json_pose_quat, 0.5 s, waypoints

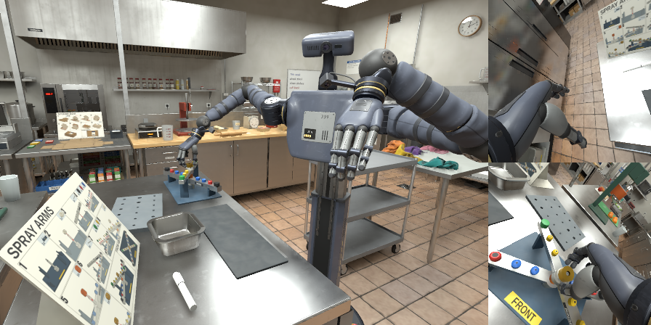R 237 -606 1041, -1 1 -100, 98 -20 -1, 40, tips 15 19 125, 24 74 125, 6 74 125, -10 40 66, -21 39 59. L 563 238 1248, 0 0 -100, -100 0 0, 96, tips 15 12 123, 21 -106 124, 4 -106 125, -13 -107 122, -28 -104 102. Base. Camera 1100 383 1392, -77 -58 -26, -60 80 1
{"right": {"position": [0.237, -0.606, 1.041], "rotation": [0.005, -0.776, -0.631, 0.000], "gripper": 0.040, "thumb": [0.015, 0.019, 0.125], "index": [0.024, 0.074, 0.125], "middle": [0.006, 0.074, 0.125], "ring": [-0.010, 0.040, 0.066], "little": [-0.021, 0.039, 0.059]}, "left": {"position": [0.563, 0.238, 1.248], "rotation": [0.001, 0.707, -0.707, 0.000], "gripper": 0.096, "thumb": [0.015, 0.012, 0.123], "index": [0.021, -0.106, 0.124], "middle": [0.004, -0.106, 0.125], "ring": [-0.013, -0.107, 0.122], "little": [-0.028, -0.104, 0.102]}, "base": [0.000, 0.000, 0.000]}

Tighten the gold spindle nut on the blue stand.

{"right": {"position": [0.238, -0.605, 1.041], "rotation": [0.007, -0.497, -0.867, -0.003], "thumb": [0.015, 0.019, 0.124], "middle": [0.006, 0.073, 0.125], "ring": [-0.010, 0.040, 0.065], "little": [-0.021, 0.039, 0.060]}, "left": {"position": [0.563, 0.237, 1.248]}}
